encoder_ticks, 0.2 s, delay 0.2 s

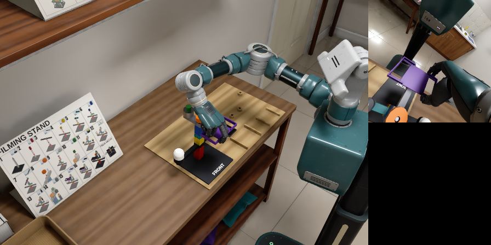R joints 96 13 -87 82 132 -101 -94, 424 66 239, 0 -2 -100, -98 19 -1, 61, tips 15 9 124, 24 85 125, 6 85 125, -10 43 56, -22 42 51. Torso joints 664. Base. Camera 53 933 1179, 36 -63 -69, -87 -50 1
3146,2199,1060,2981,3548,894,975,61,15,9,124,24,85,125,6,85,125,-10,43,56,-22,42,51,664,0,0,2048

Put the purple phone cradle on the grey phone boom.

3139,2199,1059,2979,3542,896,972,46,17,37,120,22,71,124,6,70,122,-10,43,56,-22,42,51,664,0,0,2048
